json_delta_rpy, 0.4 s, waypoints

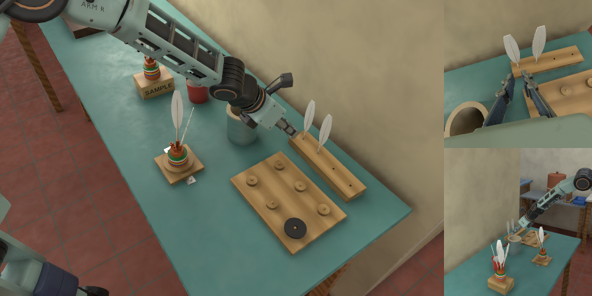R 631 484 89, 56 32 -77, 56 -83 6, 21. Base. Camera 504 -118 693, -5 65 -75, 100 7 0

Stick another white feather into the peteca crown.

{"arm": {"position": {"x": 19.3, "y": 7.8, "z": -23.1}, "rotation": {"roll": 0.6, "pitch": 0.5, "yaw": -0.1}}, "base": {"forward": -0.1, "left": 0.2, "turn_left": 0.0}}
